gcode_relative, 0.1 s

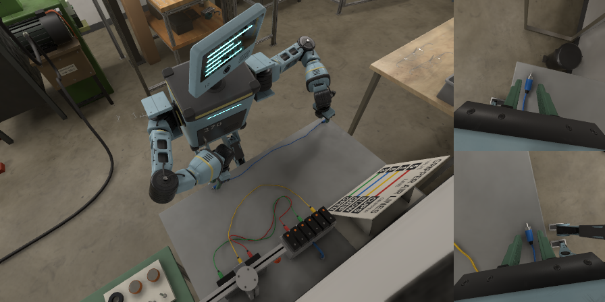R 286 -148 31, 3 -35 -94, -100 -9 0, 32. L 226 552 34, -4 34 -94, 100 9 0, 32. Base. Camera 881 -269 1119, -55 19 -81, 45 89 -10

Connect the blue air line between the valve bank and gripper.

T1 G91 G1 X0.0 Y0.0 Z-5.2
T2 G91 G1 X-0.1 Y-0.5 Z-5.1 A0.1 B0.2 C0.0 S31.6
